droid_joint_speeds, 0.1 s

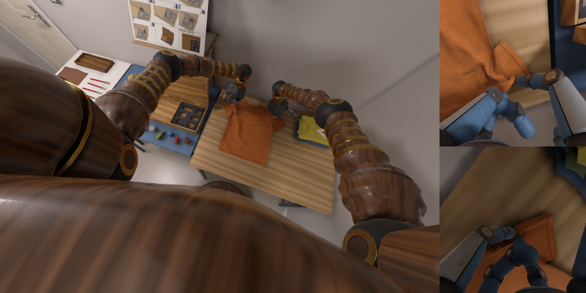R joints 9 66 -118 38 79 -63 -132, 806 -197 26, 3 -29 -96, -99 9 -6, 0, tips 0 -8 177, 140 0 161, -1 12 179, 26 0 113. L joints 22 70 -109 66 69 -72 -7, 770 150 102, 4 17 -98, -50 86 13, 31, tips 0 24 176, -26 0 114, 0 -27 179, -140 0 160. Torso joints 534. Base. Head 18 69. Camera 94 18 972, 34 11 -93, 31 -95 0

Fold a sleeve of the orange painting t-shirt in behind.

[0.00, 0.00, 0.00, 0.00, 0.00, 0.00, 0.00, 1.00, 0.000, 0.000, 0.000, 0.000, 0.000, 0.000, 0.000, 0.000, 0.000, 0.000, 0.000, 0.000, -0.12, -0.05, 0.05, -0.06, -0.12, -0.14, 0.69, 0.84, 0.000, 0.000, 0.000, 0.000, 0.000, 0.000, 0.000, 0.000, 0.000, 0.000, 0.000, 0.000, 0.000, 0.000, 0.000, 0.00, 0.00, 0.00]
